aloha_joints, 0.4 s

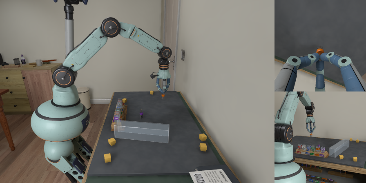R joints -10 34 80 -2 58 -79, 560 102 124, 1 0 -100, 0 100 0, 3, tips 0 -10 146, 8 4 146, -8 4 146. Torso joints 274. Base. Camera 392 -961 529, 0 93 -36, 100 0 -2
[-0.177, 0.588, 1.397, -0.027, 1.005, -1.383, 0.02, 0.000, -0.010, 0.146, 0.008, 0.004, 0.146, -0.008, 0.004, 0.146, 0.274, 0.000, 0.000, 0.000]

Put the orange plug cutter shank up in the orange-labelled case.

[-0.092, 0.343, 1.725, -0.013, 0.926, -1.475, 0.00, 0.000, -0.001, 0.141, -0.004, -0.002, 0.139, 0.005, -0.003, 0.138, 0.274, 0.000, 0.000, 0.000]
